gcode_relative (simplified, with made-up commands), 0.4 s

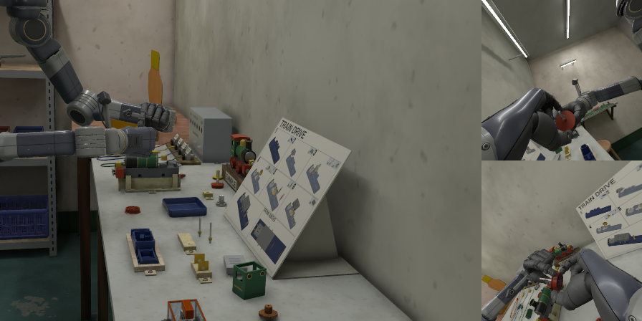R 490 4 220, -34 93 -17, 94 34 0, 22, tips 15 21 125, 15 71 125, 6 44 63, -10 42 56, -22 42 51. L 488 20 225, 2 -88 -47, -17 46 -87, 23, tips 16 -20 124, 15 -72 125, 6 -45 66, -10 -42 58, -21 -41 53. Base. Camera 1000 -1502 517, -15 96 -22, 98 17 5

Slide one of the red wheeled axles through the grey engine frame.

T1 G91 G1 X1.5 Y-0.9 Z-0.7 A0.0 B0.0 C0.0 S6.6
T2 G91 G1 X1.9 Y-0.9 Z-0.9 A0.1 B-0.1 C0.0 S8.4
M100 (base) -2.9 6.7 0.0
